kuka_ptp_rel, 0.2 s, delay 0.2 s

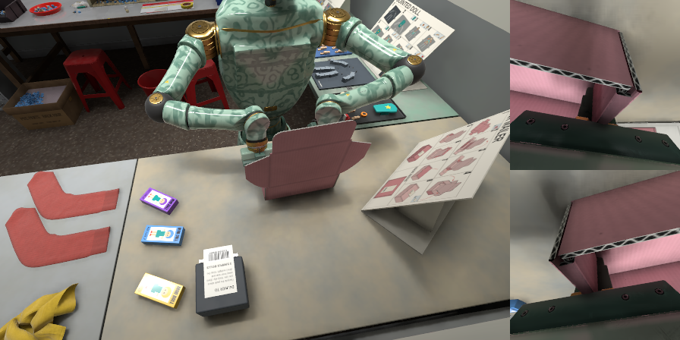R joints 89 33 -91 111 81 -96 108, 535 -104 22, 41 3 -91, -6 100 0, 9. L joints 95 36 -100 116 81 -94 118, 522 131 22, 42 2 -91, -6 100 -1, 10. Torso joints 229. Base. Camera 989 -172 681, -60 6 -79, 15 99 -3

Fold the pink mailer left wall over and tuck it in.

R: PTP_REL {A1 0.23, A2 0.14, A3 0.93, A4 -2.20, A5 0.60, A6 1.76, A7 -4.87}
R: GRIP(6.9)
L: PTP_REL {A1 1.05, A2 -1.04, A3 0.24, A4 -0.72, A5 1.83, A6 -1.59, A7 2.13}
L: GRIP(9.3)
